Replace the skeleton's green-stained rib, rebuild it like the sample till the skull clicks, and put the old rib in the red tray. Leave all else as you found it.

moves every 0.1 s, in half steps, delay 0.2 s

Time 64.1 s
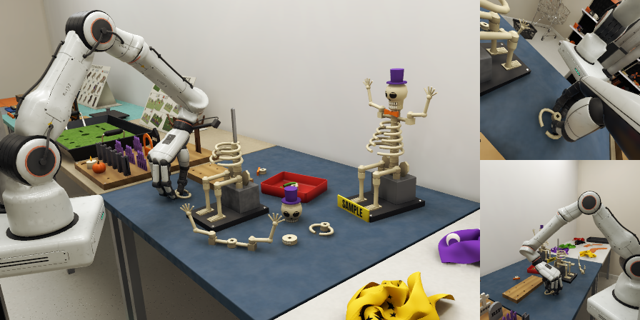C518 R440631588500600500434500425014t522548676i533585678m508583678r486557590l470556581e403506554

R499442499500496500500r500501496
R500426497500486500500r500501496l500501497
R503422497500476500500r500501496l500501497
R503432497500468500500
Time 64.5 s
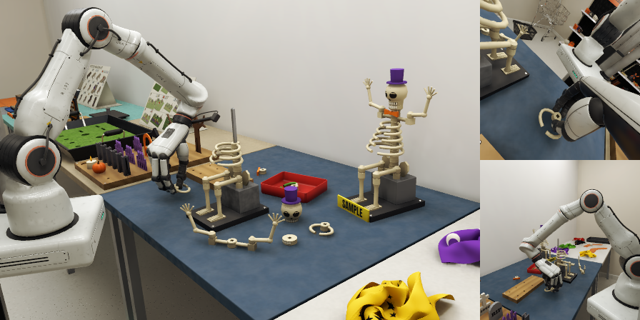C518 R440623588500600500436500423014t522549676i534585678m509583677r486557586l470557577e399502550

R503440497497464500500r500501496l500501497
R504444496497464500500
R504444496499462499500
R505444494499462499500r499502499l500501499
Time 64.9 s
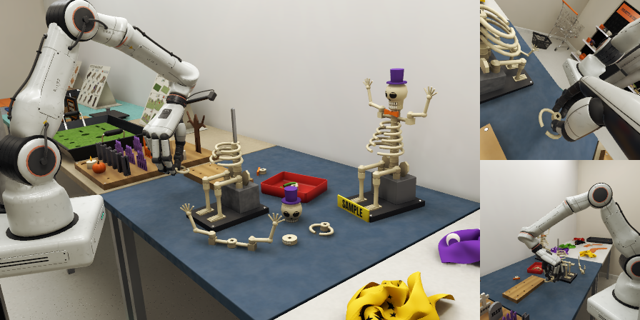C518 R440608588500600501457501410014t521549676i534585678m509583677r486558582l469558574e393497546

R505444494497464500500
R507444495497464500500
R507442493499462499500r500502499
R508444491499462499500
